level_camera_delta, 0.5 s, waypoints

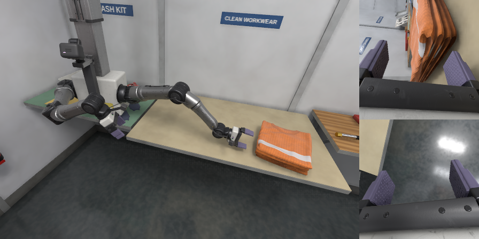R -263 534 674, 52 85 11, 21 0 -98, 94. L 432 654 769, 94 12 -31, -10 99 6, 94. Base. Camera 1555, 3 57 82, 100 -5 0

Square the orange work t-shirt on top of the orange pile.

R500500500 L519533487497500497500 B500500500
